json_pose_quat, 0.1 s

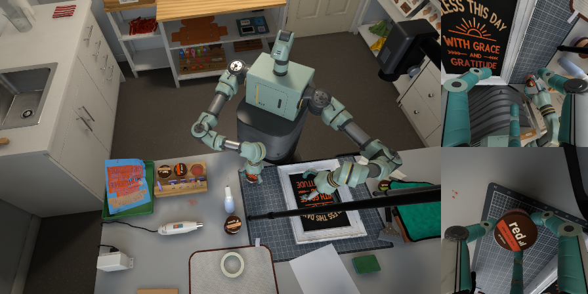R 386 67 42, 1 0 -100, -48 88 -1, 63, tips 0 -40 145, 42 12 144, -26 24 143. L 398 341 219, 0 -38 -93, 99 -12 5, 89, tips 0 52 147, 46 -26 147, -45 -26 147. Base. Camera 945 308 1280, -43 -33 -84, -52 85 -7
{"right": {"position": [0.386, 0.067, 0.042], "rotation": [0.003, -0.248, 0.969, -0.003], "gripper": 0.063, "thumb": [0.000, -0.040, 0.145], "index": [0.042, 0.012, 0.144], "middle": [-0.026, 0.024, 0.143]}, "left": {"position": [0.398, 0.341, 0.219], "rotation": [0.145, 0.739, 0.646, -0.125], "gripper": 0.089, "thumb": [0.000, 0.052, 0.147], "index": [0.046, -0.026, 0.147], "middle": [-0.045, -0.026, 0.147]}, "base": [0.000, 0.000, 0.000]}

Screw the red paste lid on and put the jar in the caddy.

{"right": {"position": [0.382, 0.064, 0.021], "rotation": [-0.002, -0.059, 0.998, -0.001], "gripper": 0.049, "thumb": [0.000, -0.007, 0.133], "index": [-0.005, -0.003, 0.125], "middle": [0.005, -0.003, 0.126]}, "left": {"position": [0.399, 0.341, 0.219], "thumb": [0.000, 0.053, 0.147], "middle": [-0.046, -0.026, 0.147]}}
